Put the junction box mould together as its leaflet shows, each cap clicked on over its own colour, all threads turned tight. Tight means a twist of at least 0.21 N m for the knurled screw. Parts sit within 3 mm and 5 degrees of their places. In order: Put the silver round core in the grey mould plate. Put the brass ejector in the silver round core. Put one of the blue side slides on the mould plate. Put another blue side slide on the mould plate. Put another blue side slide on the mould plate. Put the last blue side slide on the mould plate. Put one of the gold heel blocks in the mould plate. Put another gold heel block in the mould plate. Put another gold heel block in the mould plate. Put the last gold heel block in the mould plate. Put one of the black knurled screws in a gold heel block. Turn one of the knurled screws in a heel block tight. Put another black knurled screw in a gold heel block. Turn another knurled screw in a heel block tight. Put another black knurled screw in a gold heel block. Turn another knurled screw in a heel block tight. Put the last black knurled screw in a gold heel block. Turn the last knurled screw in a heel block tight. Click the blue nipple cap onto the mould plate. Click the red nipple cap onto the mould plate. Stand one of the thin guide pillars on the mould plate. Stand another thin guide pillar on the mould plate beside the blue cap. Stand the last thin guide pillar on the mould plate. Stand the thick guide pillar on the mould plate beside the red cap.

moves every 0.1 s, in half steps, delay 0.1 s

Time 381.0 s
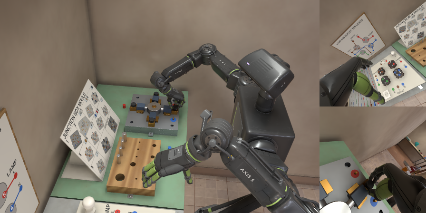C540 R531768581500600500600500509020t512529624i524565625m506563624r490541557l478541552e570699602 L514673385500600501600500492096t515512623i521394624m504394625r487393622l472396602e592666350

R501496506501608502500t508516495i498491497m500495498r499501499e532504512
R503496505501608502500t508518495i498490497m500494498
R503496505498608501500r500502499
R504496507498608501500t507519494i499489497m500493497
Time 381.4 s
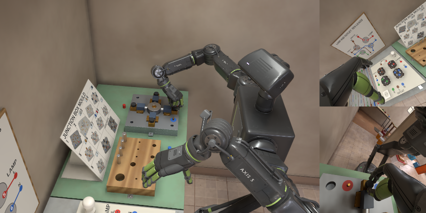C540 R531768582500600500577500436020t514529624i523565625m506563624r490542556l478542551e578700606 L514673386500600501600500492096t515512623i521394624m504394625r487393622l472396602e592666350

R506496506500608500500
R505496504500608500500
R506496503498608501500
R506496503498608501500t507518495m500494498
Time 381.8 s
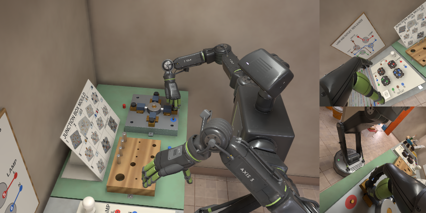C540 R530768582500600500508500400019t514529624i524565625m506562624r490543556l478542551e596701610 L514673386500600501600500492096t515512623i521394624m504394625r487393622l472396602e592666350

R506496503500608500500
R507496501500604500500e598506495
R506496499498590501500t506516495m500494498
R506496499498572501500t506515496i498489497m500495498
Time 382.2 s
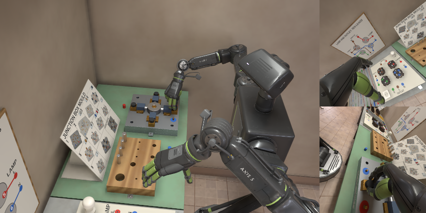C540 R531768583500600500439500421019t515530624i524566626m506563624r490543556l478542551e614702609 L514673386500600501600500491096t515512623i521394624m504394625r487393622l472396602e592666350

R505496497498542501500t506514496i498490497
Rt506513496m500496498
hold
Rt506512496
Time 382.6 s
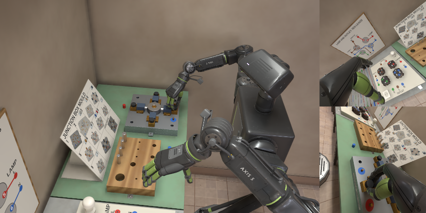C540 R531768583500600499425500434020t515529624i524566626m506563624r490543556l478542551e618701609 L514673386500600501600500491096t515512623i521394624m504394625r487393622l472396602e592666350

Rt504510498i499493498m500497499
Rt501503500i500498500m500499500
R505496497502498499500t500499500i500501500m500501500
R503496498502494499500t500497500i500503500m500503500
R503498496500490500500t500495500i500504500m500505500
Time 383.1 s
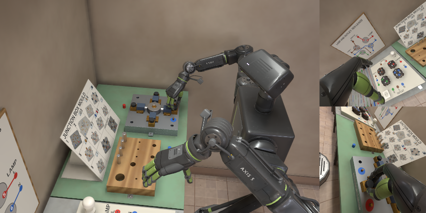C540 R531768583500600500426500433023t515528625i524568626m506565625r490543556l478542551e618701609 L514673386500600501600500492096t515512623i521394624m504394625r487393622l472396602e592666350

R501498497499482503500t500493500i500506500m500507500r500498504l501498502
R500498500501470502500t500495500i500503500m500507501r500499503l500498505
R500498500500452500500t500498500m500503501r500498506l500499504
R500498500500432500500r500499504l500499503
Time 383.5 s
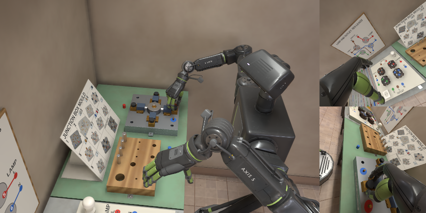C540 R531768582500600500439500421036t515522625i524573626m506572625r490542559l478540554e614702610 L515673386500600501600500491096t515512623i521394624m504394625r487393622l472396602e592666350

R498498501500414500500r500500504l500500502
R497500499500402500500r500500502e406492500 Le499500498
R499500498500396500500r500500502l501500502
R498496501503394501500r500500502l501499502
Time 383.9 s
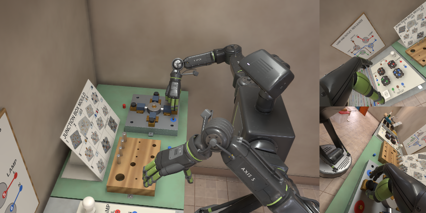C540 R531768582500600500500500400035t515522625i524573626m506572626r490541564l478540557e596700610 L514673386500600501600500492096t515512623i521394624m504394625r487393622l472396602e592666350

R502500499502394499500r500500502l501500502
R502498499502394499500r500499501
R502500499502394499500r500499501l500500501
R502498499503396501500e442490478
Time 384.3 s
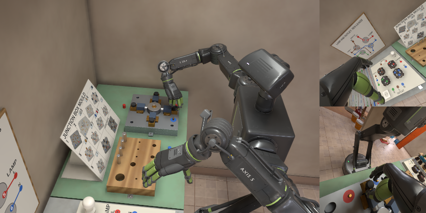C540 R531768582500600500564500423035t515522625i524573626m506572626r490541566l479539559e582700607 L514673386500600501600500492096t515512623i521394624m504394625r487393622l472396602e592666350

R503498501503396501500
R501498502502394499500
R503500501502394499500
R502500499500394500500e487490493
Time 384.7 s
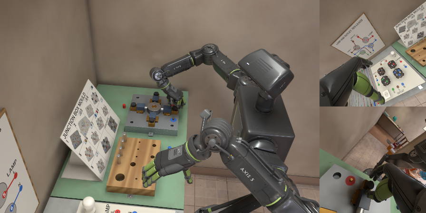C540 R531767582500600500600500500035t515522625i524573626m506572626r490540566l479539560e571698603 L514673386500600501600500492096t515512623i521394624m504394625r487393622l472396602e592666350

R502500499500396500500
R503498501500396500500
R503498501500396500500
R503500501500396500500e530492513
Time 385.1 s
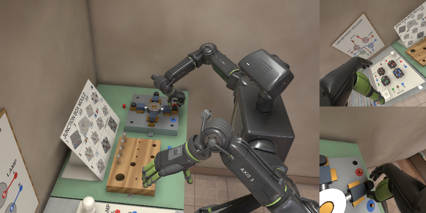C540 R531768582500600500577500564035t515522625i524573626m506572626r490540566l479539560e571697603 L514673386500600501600500491096t515512623i521394624m504394625r487393622l472396602e592666350

R503500501500396500500
R500498500501396502500
R503500501501396502500
R503498501500398500500
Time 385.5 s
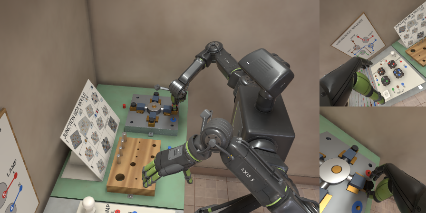C540 R531768582500600500500500600035t515522625i524573626m506572626r490540566l479539560e585697608 L514673386500600501600500492096t515512623i521394624m504394625r487393622l472396602e592666350

R503498501500410500500
R501498502498430501500
R500500500498462501500
R499500498499486503500
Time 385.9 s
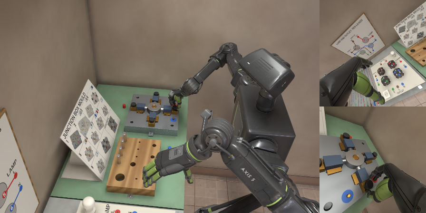C540 R531767582500600500444500583036t515522625i524573626m506572626r490540566l479539560e602700610 L515673386500600501600500492096t515512623i521394624m504394625r487393622l472396602e592666350

Ri500499500
R499500503500502500500
hold
Rt500506500i500493500m500494500
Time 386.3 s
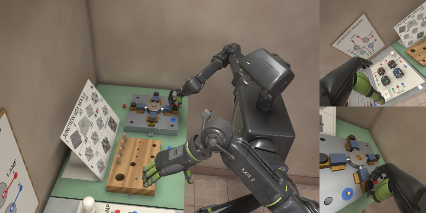C540 R531767582500600500442500581035t515522625i524572626m506572626r490540566l479539560e602700610 L514673386500600501600500492096t515512623i521394624m504394625r487393622l472396602e592666350

hold
R502500499500502500500t500506500i500492500m500494500
R502500499500504500500t500503499i500497499m500498499
R500500500499508498500t501513497i499494498m500495498r500500498l500500498
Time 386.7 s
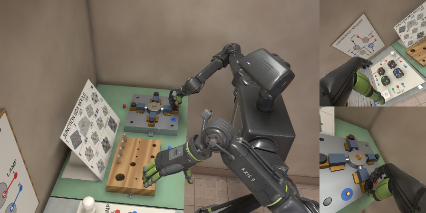C540 R531767582500600500443500582025t515526625i524566626m506566626r490540566l479539560e602700610 L515673386500600501600500492096t515512623i521394624m504394625r487393622l472396602e592666350

R498500501499516498500t502523493i498489496m500491496r500500497l501500497
R498498501500526500500t503527490i498486495m500489495r500500497
R499498503500544500500m500491496r500500497l501501497
R499498503500564500500i498485495m500490496r500500497e424482488 Le501500502
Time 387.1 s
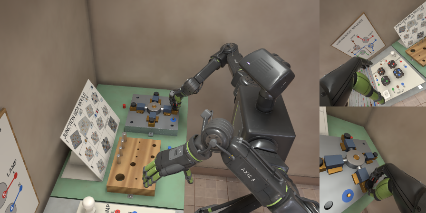C540 R531768582500600500456500590019t513529624i524564625m506562624r490540563l479539557e595699609 L515673386500600501600500492096t515512623i521394624m504394625r487393622l472396602e592666350

R499498503502586499500t505525492i497486496m499491497r500500497l500500498
R497498504502600499500t506523492i497487496m499492497r500500497l500500498
R497498504502606499500t506522493i498488497m500493498l500500498
R499498503500608500500t506519494i498490497m500496498r500501497l500501498e439496477
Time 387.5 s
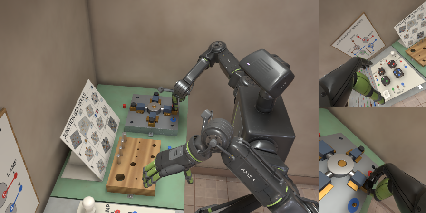C540 R531768582500600499519500598019t513528624i524563625m505561624r490540559l479540554e577697605 L514673385500600501600500492096t515512623i521394624m504394625r487393622l472396602e592666350

R499498503501608502500t506517496i498492498m500496499l500501498
R498498505502608499500t506514497i498493498m500497499
R498498505500608500500t506513497m500498499r499501499l500501499
R500498504500608500500t506512497i499494498
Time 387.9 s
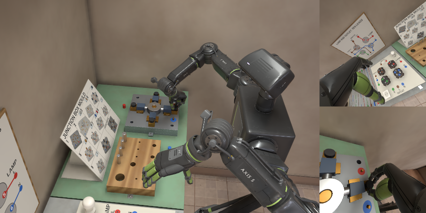C540 R531768582500600500583500556020t513528624i523564626m506562625r490541557l478541552e570698602 L514673385500600501600500492096t515512623i521394624m504394625r487393622l472396602e592666350

R500498504500608500500t506510497m500498499r500501499l500501499e505504502
R501498506500608500500t506511497r500502499
R501498506500608500500t506513497i499492498m500497499
R501498506500608500500t506517495i499490497m500495498
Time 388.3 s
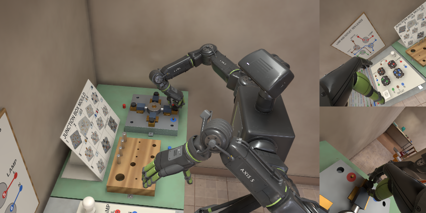C540 R531768582500600500599500490021t513528624i523564626m506563624r490542556l478542551e571699603 L514673386500600501600500492096t515512623i521394624m504394625r487393622l472396602e592666350

R501496506500608500500t506519495i499489497m500494498
R503496505500608500500t506518495
R505498504500608500500t506517495
R505498504500608500500t506515496
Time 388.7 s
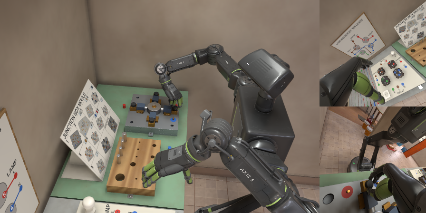C540 R530768582500600500555500416019t514529624i524565626m505563625r490543556l478542551e586701608 L514673386500600501600500492096t515512623i521394624m504394625r487393622l472396602e592666350

R506498503500608500500t506514496i498490497m500495498
R506498503500608500500t506513497i498491497
R506498503500608500500t506512497m500496498
R505498502498606501500e598504495
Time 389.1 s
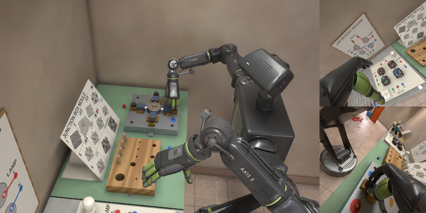C540 R530768582501600501489501401020t514529624i524565626m505563625r490543556l478542551e600701610 L514673386500600501600500492096t515512623i521394624m504394625r487393622l472396602e592666350

R506498499499592503500i498490497
R506496499499570503500t505514496i498489497m500495498e562508493 Le500500500
R503496498498540501500t505515496
Ri498488497
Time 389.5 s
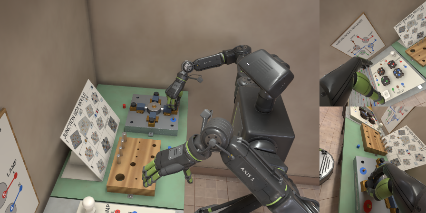C540 R531768583500600500428500431020t515529624i524565626m505563624r490543556l478542551e618702609 L514673386500600501600500491096t515512623i521394624m504394625r487393622l472396602e592666350

hold
R503498498500500500500
Rt503511497i499491497m500496498
Rt501504499i500497499m500499499
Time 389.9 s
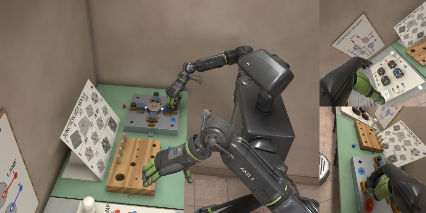C540 R531768583500600500426500433020t515529624i524566626m505562624r490543556l478542551e619702609 L514673386500600501600500492096t515512623i521394624m504394625r487393622l472396602e592666350

R503498498500498500500t500499500i500501500m500501500
R503498498500496500500t500497500i500503500m500503500
R503498496500492500500t500495500i500505500m500505500
R503498496500482500500t500493500i500507499m501508500r500498504l500498504
R500498500500470500500t500496500i500504499m501507501r500499503l500499503
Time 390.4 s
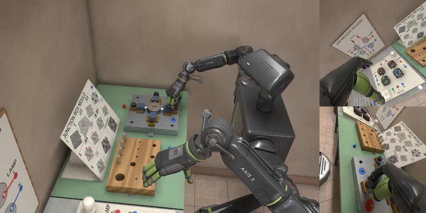C540 R531768582500600500429500430029t515525624i524570626m505567624r490543556l478542551e617702609 L515673386500600501600500492096t515512623i521394624m504394625r487393622l472396602e592666350

R498498501500450500500i500501500m501503501r500498506l501498506
R498498501501432502500i500499500r500500504l501500503
R500498500501414502500r500500504l500500503
R500498500502402499500r500500502l500500502
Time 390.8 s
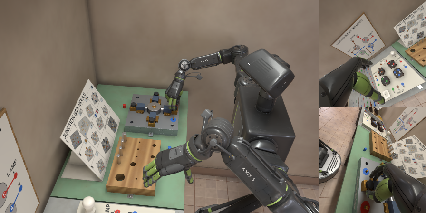C540 R531768582499600500463500407035t515522624i524572625m506572625r490541562l479540556e606701610 L515673386500600501600500492096t515512623i521394624m504394625r487393622l472396602e592666350

R499498498502396499500r500500502
R499498498500394500500r500500502e402490489 Le500500500
R500500500500394500500l501500501
R500498500502394499500r500499501
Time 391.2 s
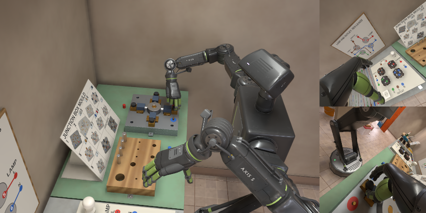C540 R531768582499600499539499408035t515522624i524572625m506572625r490541565l478540558e586700608 L514673386500600501600500492096t515512623i521394624m504394625r487393622l472396602e592666350

R502498499503394501500r500499501
R501498502503396501500l500499501
R503500501502396499500e450492480
R503500501502394499500
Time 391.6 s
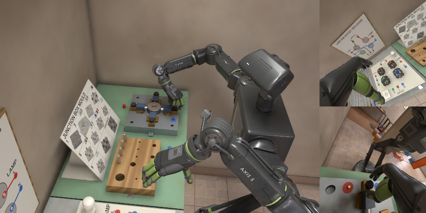C540 R531768582500600499592500462035t515522624i524572625m506572625r490540566l479539559e573699604 L514673386500600501600500492096t515512623i521394624m504394625r487393622l472396602e592666350

R503498501503394501500
R502498499503396501500
R502498499500396500500e496486497
R503498501500394500500
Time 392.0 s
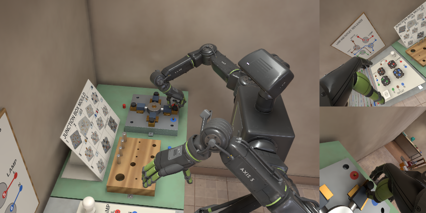C540 R531768582500600500592500538035t515522624i524572625m506572625r490540566l479539560e570697602 L514673386500600501600500492096t515512623i521394624m504394625r487393622l472396602e592666350

R503498501500396500500
R503500501500396500500
R501500502500396500500
R501500502500396500500
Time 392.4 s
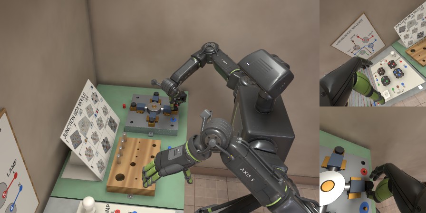C540 R531768582500600499538500593035t515522624i524572625m506572625r490540566l479539560e577697605 L514673386500600501600500491096t515512623i521394624m504394625r487393622l472396602e592666350

R503498501501396502500
R503498501501398502500
R502500499500412500500
R502500499500430500500
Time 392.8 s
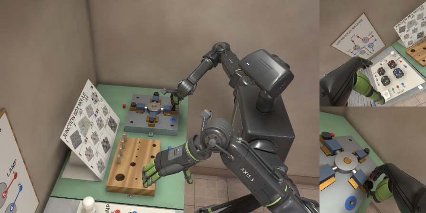C540 R531768582500600500464500593035t515522624i524572625m506572625r490540566l479539560e596700610 L514673386500600501600500491096t515512623i521394624m504394625r487393622l472396602e592666350

R501498502498460501500
hold
hold
hold
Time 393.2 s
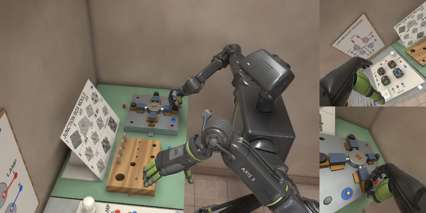C540 R531767582500600500442500581035t515522624i524572625m506572625r490540566l479539560e603701610 L515673386500600501600500492096t515512623i521394624m504394625r487393622l472396602e592666350

hold
hold
Rt500505500i500495500m500495500
R500500500500502500500
R500500500500504500500i500495500m500495500
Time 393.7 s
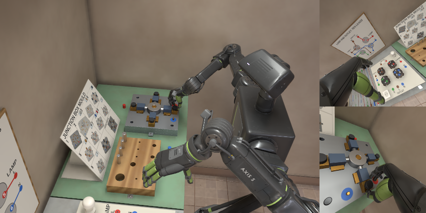C540 R531767582500600500442500582033t515523624i524571625m506571625r490540566l479539560e603701610 L514673386500600501600500492096t515512623i521394624m504394625r487393622l472396602e592666350

R500498500500508500500t500504500i500495500m500495500
R500498500500516500500t501500500i500499500m500499500
R500500500500526500500t501509498i499497499m500497499r500500499l500501499
R500500500502544499500t502521493i499491497m499492496r500500497l501500497e441482492
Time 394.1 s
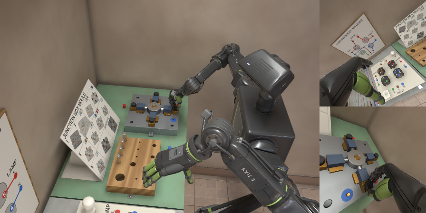C540 R531767582500600500450500587024t515526624i524566625m506565625r490540566l479539560e598700610 L515673386500600501600500492096t515512623i521394624m504394625r487393622l472396602e592666350

R500498500502564499500t504531488i498486495m499487494l501500497
R498498501500584500500i498486495r500500497l501500497
R497498504500600500500t506530489i498484495m500489496r500500497l501500497e410484475
R497498504502606499500t506529489r500500497
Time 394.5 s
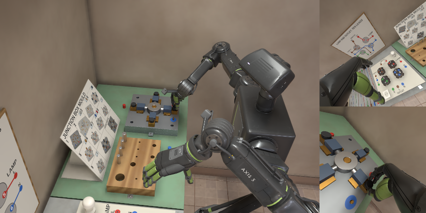C540 R531768582500600499499501600018t513530623i524564625m506561623r490540563l479539556e581697606 L514673386500600501600500492096t515512623i521394624m504394625r487393622l472396602e592666350

R497498504502608499500t507527490i498486496m500490496r500500497l500500498
R499500503500608500500t508523492i497490497m500492496r500500497l500500498
R499500503500608500500t509516496i498494498m500495498l500501498
R499502503500606500500t505508498i499498499m500496498r500501498e478504489
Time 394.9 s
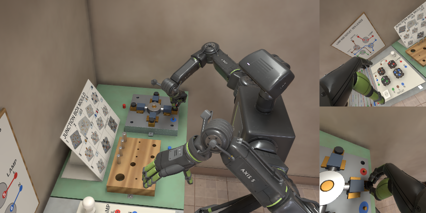C540 R531767582500600500571500571010t512535622i523560624m506561624r490540559l479539553e571697603 L514673385500600501600500492096t515512623i521394624m504394625r487393622l472396602e592666350

R497504504500606500500t504504499i499500500m500498499l500501499
R498504505500608500500t503501500i500501501m500499500l500501499
R500504504500608500500t503499501i500502501m500500499r499501499
R501504506500608500500t503500500l500501499
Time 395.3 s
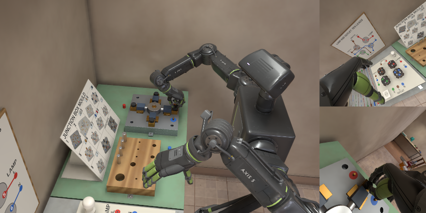C540 R531767582501600500600499500011t512535623i523560624m506562625r491541557l479541552e571699603 L514673385500600501600500492096t515512623i521394624m504394625r487393622l472396602e592666350

R501504506499608503500t503499500r499502499l500501500
R503504505499608503500m500499500e555502520 Le498500501
R502504503498608501500t503503499i500499499m500497499r500501500
R502504503500608500500t503509498i500497499m500494499
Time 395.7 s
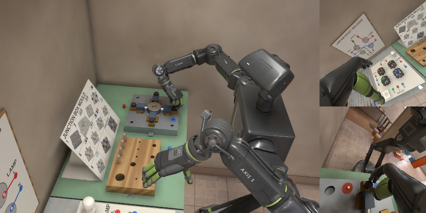C540 R531767582500600500577500436012t513535622i523561624m506563624r490542557l478542551e579699606 L514673386500600501600500492096t515512623i521394624m504394625r487393622l472396602e592666350

R502504503500608500500t503509497i500496499m500494498
R502504503498608501500t503510497i499496499r500501499
R502506503498608501500t503509497i499497499l500500499
R504506503500608500500t503508498
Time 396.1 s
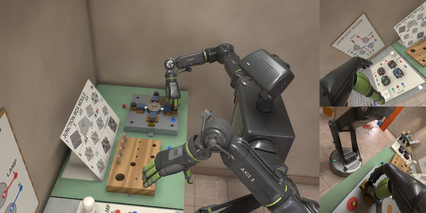C540 R531767582500600500498500400011t513535622i523560624m506563625r490543556l478542551e601701610 L514673386500600501600500492096t515512623i521394624m504394625r487393622l472396602e592666350

R504506503500604500500t503507498i500498499m500495498
R504506503500590500500t503506498
R503504501500572500500i500499500
R503504501498542501500e535504492
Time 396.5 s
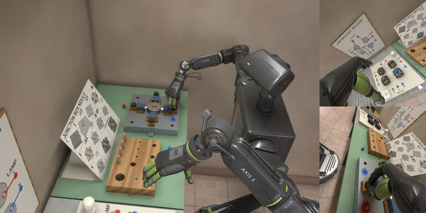C540 R531767582500600500439500421011t513536622i524560624m507563625r490543556l478542551e614701609 L515673386500600501600500492096t515512623i521394624m504394625r487393622l472396602e592666350

Rt503507498i499498500
R503504501500502500500
Rt503506498
hold
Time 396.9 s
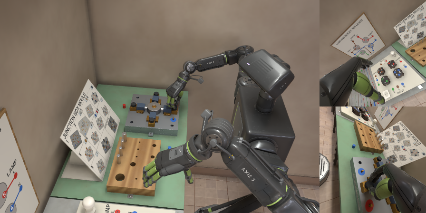C540 R531767582500600500425499433011t513536622i523560624m507563625r490543556l478542551e619702609 L515673386500600501600500491096t515512623i521394624m504394625r487393622l472396602e592666350

hold
Rt503501500i500502500m500499499r500499502l500499501
R503506501502498499500t503493501i500507501m500504500r500499503l501498505
R503506501502496499500t502487502i501511501m500508500r500498508l500499506
R503504501500492500500t502485503i501512502m500509501r500498507l501499507
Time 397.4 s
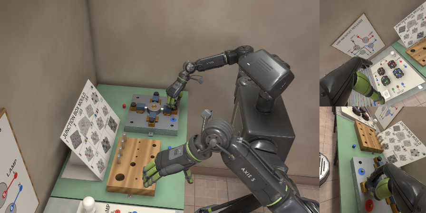C540 R531767582500600500426500432018t514533622i523566625m507567625r490542560l478540555e618702609 L515673386500600501600500492096t515512623i521394624m504394625r487393622l472396602e592666350

R501504502500482500500t501485503m500505501
R498500501500468500500t500494500i500502500r500499503
R500498500500450500500t500500499
R500498500501432502500t500502500r500500501
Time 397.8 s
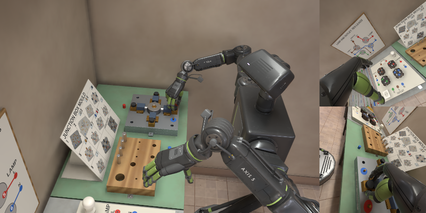C540 R531768582500600500439500421037t515520624i524572625m507572625r490540566l479539559e616702609 L515673386500600501600500492096t515512623i521394624m504394625r487393622l472396602e592666350

R499498498501414502500
R497498499500402500500e407494502
R497498499500396500500
R500500500502394499500e402490489 Le500500500
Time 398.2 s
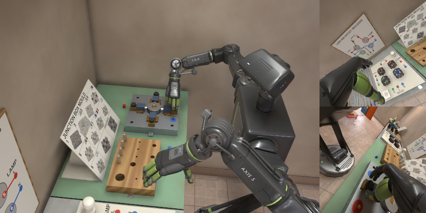C540 R531767582499600500510500401035t515522625i524572625m507572626r490540566l479539559e596701610 L514673386500600501600500492096t515512623i521394624m504394625r487393622l472396602e592666350

R502500499502394499500
R500496500503396501500
R502498499502396499500
R503500501502394499500e437494478
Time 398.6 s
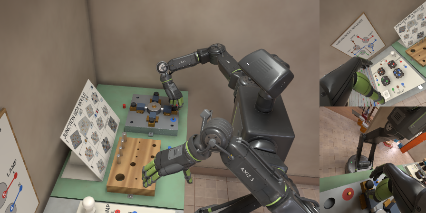C540 R531767582500600499577500436035t515522625i524572625m507572626r490540566l479539559e579700606 L514673386500600501600500492096t515512623i521394624m504394625r487393622l472396602e592666350

R501500502502394499500
R501500502503394501500
R503500501501394502500e478490489
R503498501500396500500
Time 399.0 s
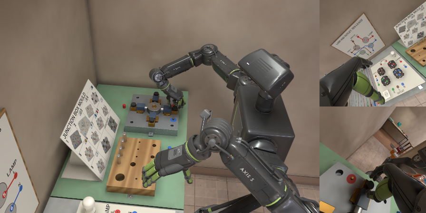C540 R531768582500600499599500510035t515522625i524572625m507572626r490540566l479539559e571698603 L514673386500600501600500492096t515512623i521394624m504394625r487393622l472396602e592666350

R503498501502396499500
R502498499503394501500
R502498499501396502500e518490508
R503500501500396500500
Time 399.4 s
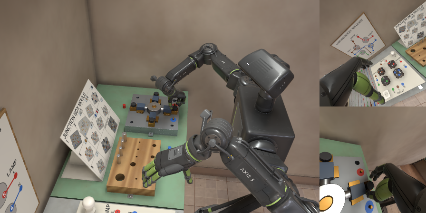C540 R531768582500600500570500571035t515522625i524572625m507572626r490540566l479539559e571697603 L514673386500600501600500492096t515512623i521394624m504394625r487393622l472396602e592666350

R503500501500396500500
R503500501500396500500
R503498501500396500500
R503498501500398500500
